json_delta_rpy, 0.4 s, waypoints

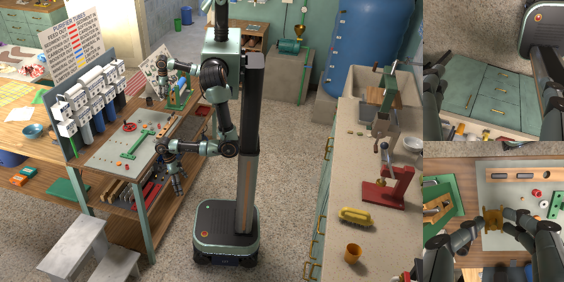R 438 -367 186, 2 -1 -100, 22 98 0, 22, tips 0 -20 145, 12 20 147, -12 20 147. L 223 313 77, -36 17 -92, -5 -99 -16, 126, tips 0 75 145, 12 -74 147, -12 -74 147. Base. Camera -32 1479 1293, 7 -78 -62, -100 -8 -1

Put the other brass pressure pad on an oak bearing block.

{"right": {"position": {"x": -24.4, "y": -132.4, "z": 53.9}, "rotation": {"roll": 0.5, "pitch": 1.0, "yaw": 2.9}, "grip": 0.06, "thumb": {"thumb_x": 0.0, "thumb_y": 8.6, "thumb_z": -3.1}, "index": {"index_x": 0.0, "index_y": -7.1, "index_z": -2.2}, "middle": {"middle_x": 0.0, "middle_y": -8.1, "middle_z": -2.8}}, "left": {"position": {"x": 0.1, "y": -0.3, "z": 0.0}, "rotation": {"roll": 0.1, "pitch": 0.0, "yaw": 0.0}}, "base": {"forward": -0.1, "left": 0.1, "turn_left": 0.0}}
